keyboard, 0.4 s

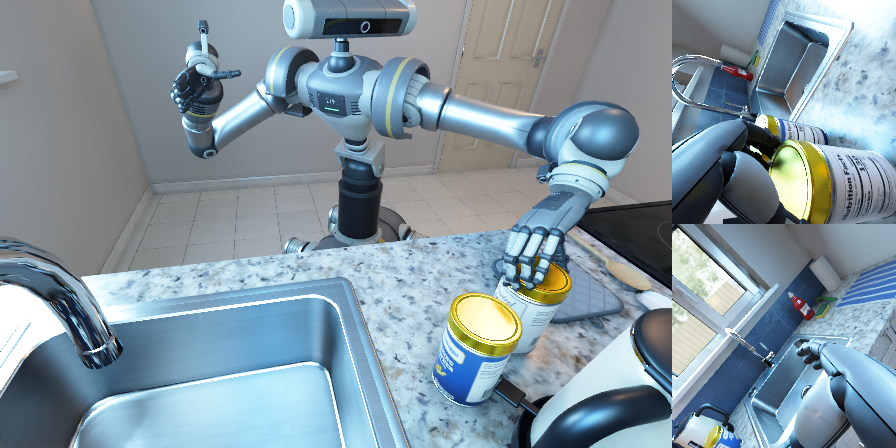R -240 140 708, 79 12 -61, -62 17 -77, 81, tips 13 -31 89, 18 110 89, 3 110 91, -11 111 88, -26 105 71. L 282 302 343, 11 91 -41, 95 3 32, 78, tips 11 8 103, 19 -83 105, 4 -83 105, -10 -75 102, -23 -77 91. Camera 1343, 1 55 84, 100 -2 0

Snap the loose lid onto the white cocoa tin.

L> f8 x8 thumb -2 48 3 index 1 -29 0 middle 0 -18 1 ring 0 1 0
